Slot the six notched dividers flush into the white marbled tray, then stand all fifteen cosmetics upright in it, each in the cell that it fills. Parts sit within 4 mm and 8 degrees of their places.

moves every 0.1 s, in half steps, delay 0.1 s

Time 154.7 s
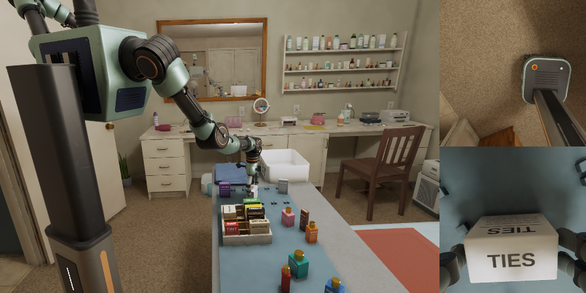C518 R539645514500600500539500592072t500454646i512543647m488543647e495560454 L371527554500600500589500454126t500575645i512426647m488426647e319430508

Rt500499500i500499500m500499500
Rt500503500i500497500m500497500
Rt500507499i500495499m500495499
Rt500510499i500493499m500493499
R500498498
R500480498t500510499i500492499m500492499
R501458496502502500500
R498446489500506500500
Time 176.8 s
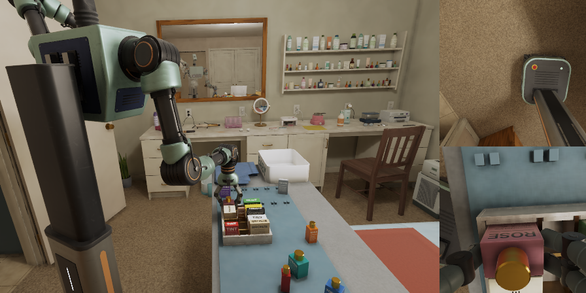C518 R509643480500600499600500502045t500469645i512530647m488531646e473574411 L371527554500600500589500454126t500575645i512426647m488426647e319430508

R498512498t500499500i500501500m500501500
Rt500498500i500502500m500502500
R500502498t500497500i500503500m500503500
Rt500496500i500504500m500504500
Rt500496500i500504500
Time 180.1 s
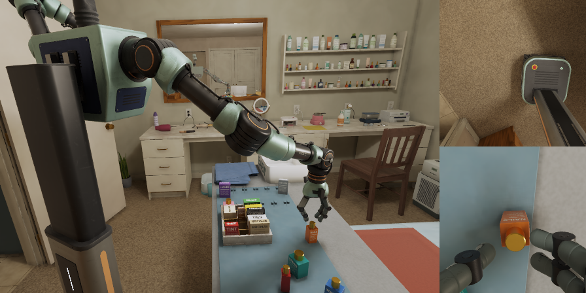C518 R585633436500600500599500514030t500476646i512523647m488523647e520544401 L371527554500600500589500454126t500575645i512426647m488426647e319430508

R498514500
R498526500t500505500i500495500m500495500
R496530499t500506500i500494500m500494500
R498528500t500506500i500494500m500494500
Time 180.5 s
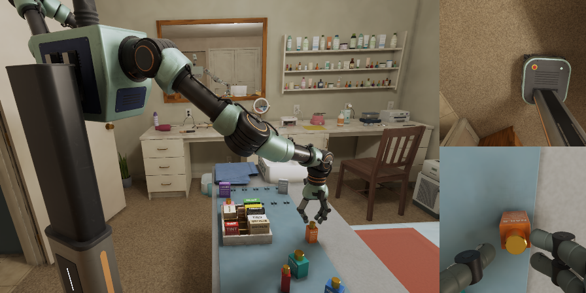C518 R585636436500600500599500514028t500477646i512522647m488522647e520546403 L371527554500600500589500454126t500575645i512426647m488426647e319430508

R498518500t500506500i500494500m500494500
Rt500506500i500494500m500494500
R498502498t500506500i500494500m500494500
Rt500502499i500498499m500498499
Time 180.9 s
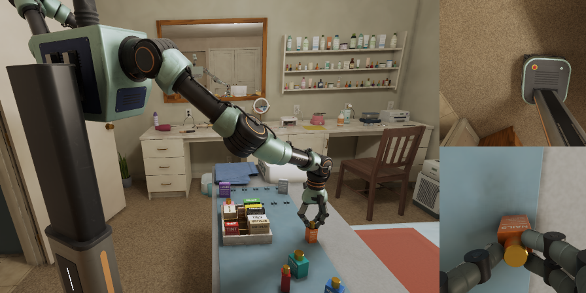C518 R585640436500600500599500514014t500484646i512515647m488516647e519547406 L371527554500600500589500454126t500575645i512426647m488426647e319430508

Rt500505498i500496498m500495498
Rt500508496i500494497m500493497
Rt500510496i500493497m500492497
Ri500493497m500492497
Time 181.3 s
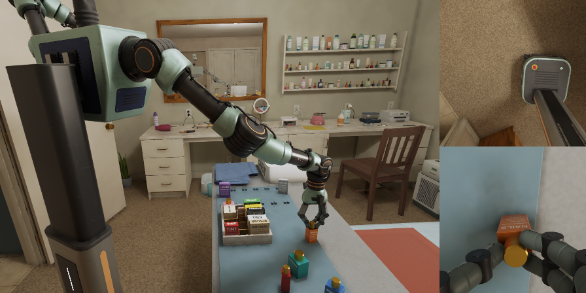C518 R585640436500600500599500514012t500485646i512514647m488515647e519547406 L371527554500600500589500454126t500575645i512426647m488426647e319430508

hold
R498496500i500493498
R498480500
R498460500
R491446502500496498500
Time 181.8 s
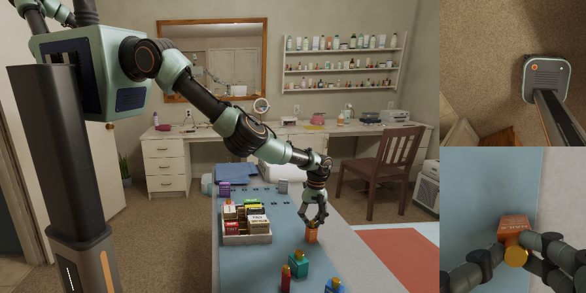C518 R585638436500600500599500514012t500485646i512514647m488514647e519547405 L371527554500600500589500454126t500575645i512426647m488426647e319430508

R482440509500490498500
R468442518500480500500
R456446528500472502500
R443456537500464502500
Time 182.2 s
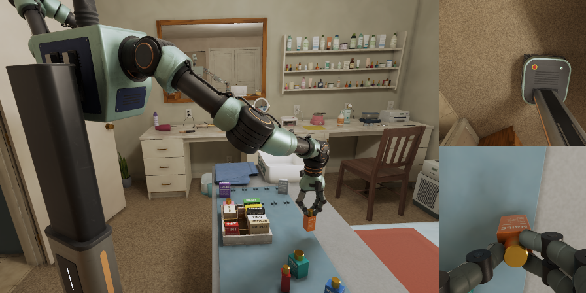C518 R581626438501600500598499522012t500485646i512514647m488514647e521539393 L371527553500600500589500454126t500575645i512426647m488426647e319430508

R434462544500458500500
R427468546500454500500
R425474546500454502500
R425482548500452502500
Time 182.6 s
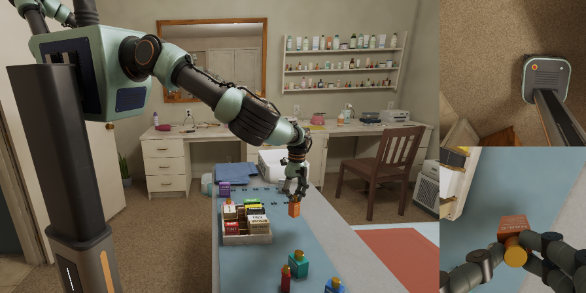C518 R568617447501600500587499549012t500485646i512514647m488514647e522533387 L371527554500600500589500454126t500575645i512426647m488426647e319430508

R427490548502452500500
R424496552502452500500
R424500550500452500500
R425500548500452502500
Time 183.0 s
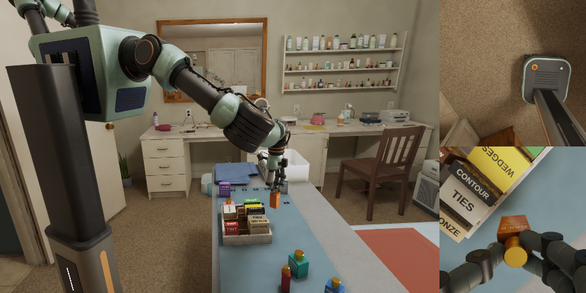C518 R550615460501600500560499580012t500485646i512514647m488514647e516543389 L371527554500600500589500454126t500575645i512426647m488426647e319430508

R424500550500452502500
R424504550500452500500
R427506548500454500500
R425510548500454500500
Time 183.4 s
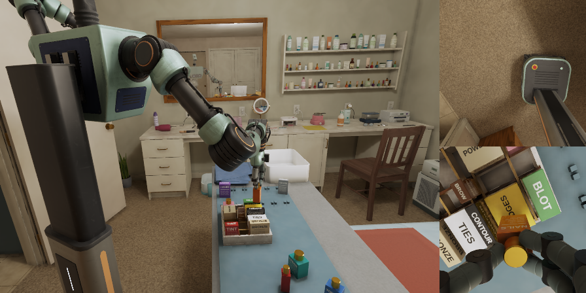C518 R536615469501600500532500595012t500485646i512514647m488514647e508554395 L371527554500600500589500454126t500575645i512426647m488426647e319430508

R432516545500456500500
R448522534500466500500
R467526520500478500500
R484534509
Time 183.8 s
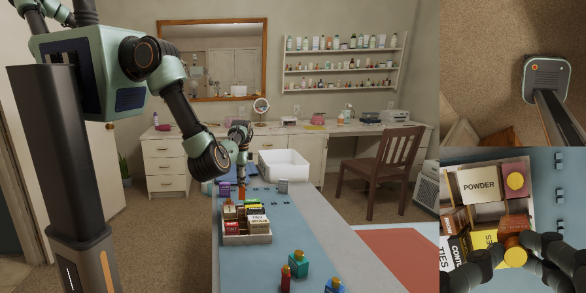C518 R522618479501600500502500600012t500485646i512514647m488514647e492567405 L371527554500600500589500454126t500575645i512426647m488426647e319430508

R494540501
R498540498
R501538496
R500522498
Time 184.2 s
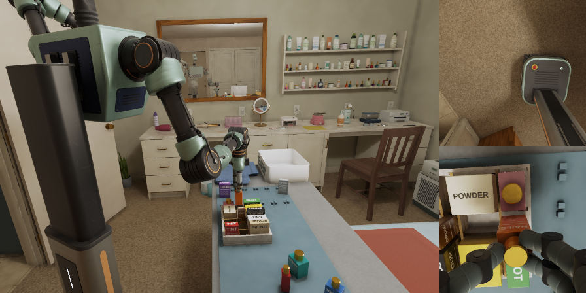C518 R520626480500600500497500600012t500485646i512514647m488514647e487569408 L371527554500600500589500454126t500575645i512426647m488426647e319430508

hold
hold
hold
R500502498
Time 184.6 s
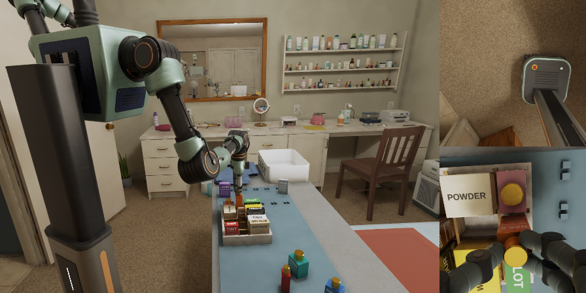C518 R520628480500600500498500600012t500485646i512514647m488514647e486570408 L371527554500600500589500454126t500575645i512426647m488426647e319430508

R500506498502498500500
R500508498
R500510498502498500500
R498512498
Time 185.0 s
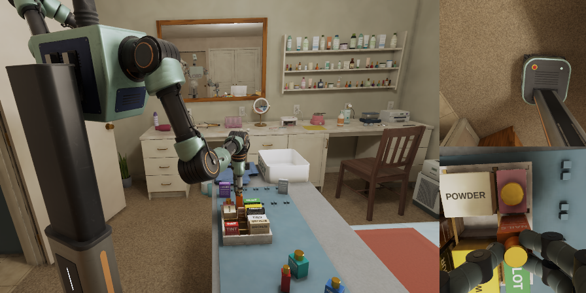C518 R521629480500600501496499600012t500485646i512514647m488514647e486570408 L371527554500600500589500454126t500575645i512426647m488426647e319430508

R498514498
R498512498
R500508498
hold
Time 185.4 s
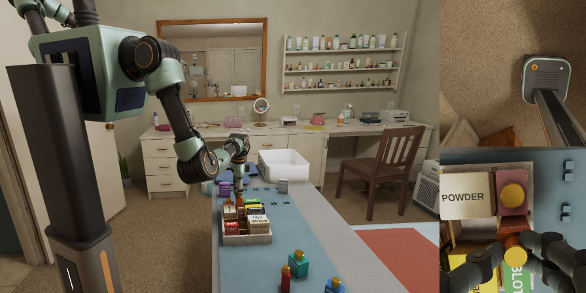C518 R520632480500600501496499600012t500485646i512514647m488514647e485570408 L371527554500600500589500454126t500575645i512426647m488426647e319430508

hold
R498504498
R500514498500500502500
R500524498
R500526498
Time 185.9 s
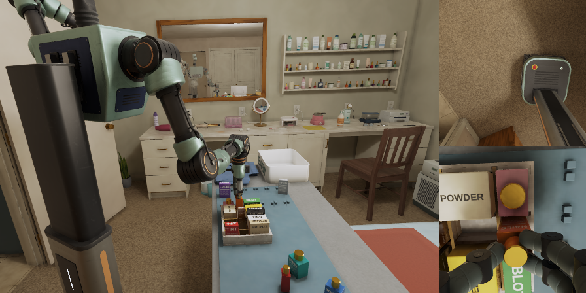C518 R521633480500600501496499600012t500485646i512514647m488514647e485570408 L371527554500600500589500454126t500575645i512426647m488426647e319430508

R498526498t500507497i500495498m500494498
R498518498t500502499i500498499m500498499
R500508500t500499500i500501500m500501500
R500502500t500498500i500502500m500502500
